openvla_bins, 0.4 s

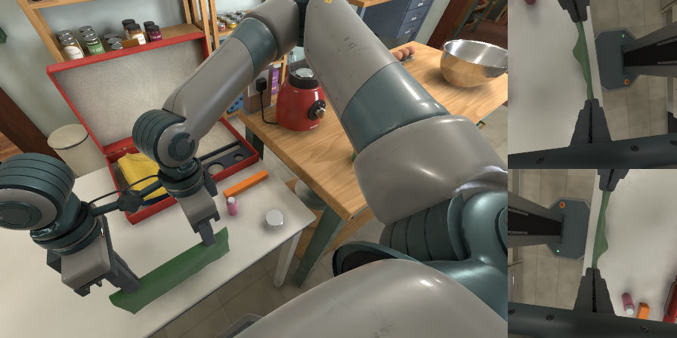R -98 150 494, 10 75 66, -55 -51 66, 2. L -235 219 436, 10 75 66, 55 51 -66, 2. Base. Camera 624, 0 -65 -76

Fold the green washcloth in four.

127 138 141 126 129 127 10 127 138 141 126 130 126 8 128 128 128
